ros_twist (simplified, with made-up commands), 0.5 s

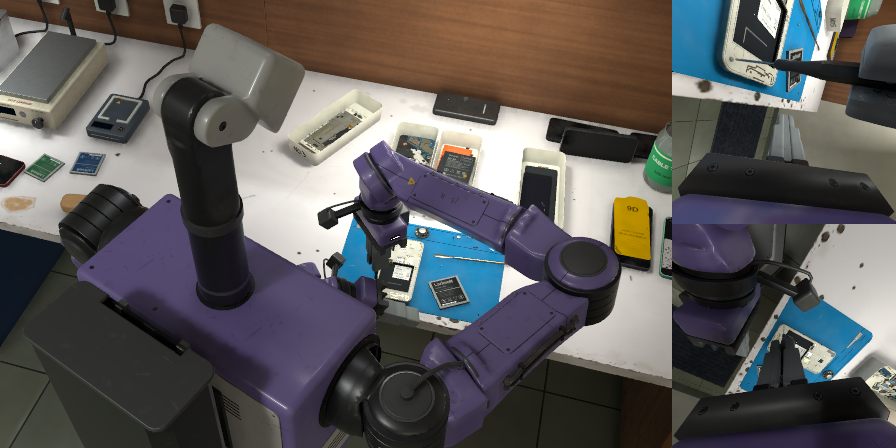R 396 0 99, 0 0 -100, 47 88 0, 7. L 370 -87 33, 57 -67 -47, 23 -42 88, 0. Base. Camera -346 -445 1165, 54 39 -75, 58 -81 0

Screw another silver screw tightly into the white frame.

right_twist: {linear: {x: -0.001, y: 0.001, z: -0.010}, angular: {x: -0.01, y: 0.01, z: 0.45}}
right_gripper: {position: 0.000}
left_twist: {linear: {x: 0.000, y: 0.000, z: 0.000}, angular: {x: 0.00, y: 0.00, z: 0.00}}
left_gripper: {position: 0.000}
cmd_vel: {linear: {x: 0.000, y: 0.000}, angular: {z: 0.000}}
